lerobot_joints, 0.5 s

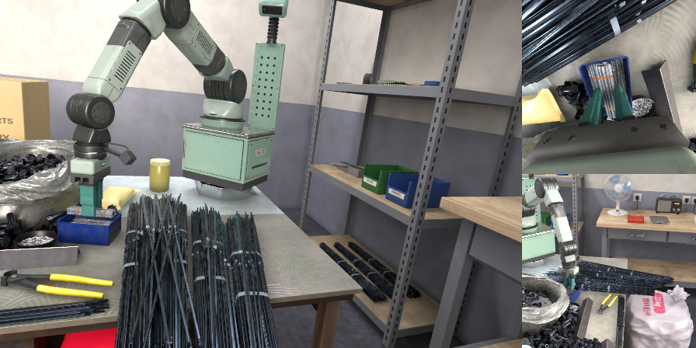R joints -2 56 -3 92 5 31 57, 526 -35 72, 0 0 -100, 88 48 0, 22. Camera 1035 618 375, -88 -41 -24, -44 89 10
{"j1.pos": -1.7, "j2.pos": 56.2, "j3.pos": -3.2, "j4.pos": 92.4, "j5.pos": 5.2, "j6.pos": 31.4, "j7.pos": 57.0, "grip.pos": 24}

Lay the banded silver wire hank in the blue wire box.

{"j1.pos": -1.4, "j2.pos": 59.1, "j3.pos": -3.1, "j4.pos": 91.4, "j5.pos": 5.4, "j6.pos": 29.5, "j7.pos": 56.7, "grip.pos": 0}
